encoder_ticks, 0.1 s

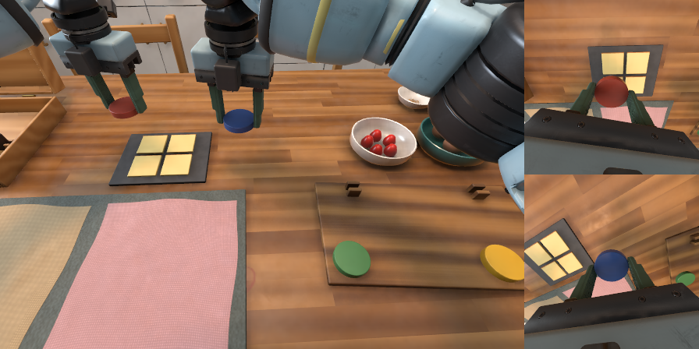R joints 135 -3 -86 57 96 -98 71, 592 42 139, 0 0 -100, -19 -98 0, 56. L joints 134 35 -85 71 93 -101 25, 636 262 138, 0 -1 -100, -20 -98 1, 55. Torso joints 260. Base. Head 0 50. Camera 235 1 405, 64 0 -77, 0 -100 0
3585,2019,1073,2694,3139,931,2855,56,3570,2445,1078,2853,3111,902,2331,55,260,0,0,2048,2049,2616

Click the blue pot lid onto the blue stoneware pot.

3585,2018,1073,2693,3139,931,2855,46,3570,2445,1078,2853,3111,902,2330,46,260,5,33,2060,2049,2616
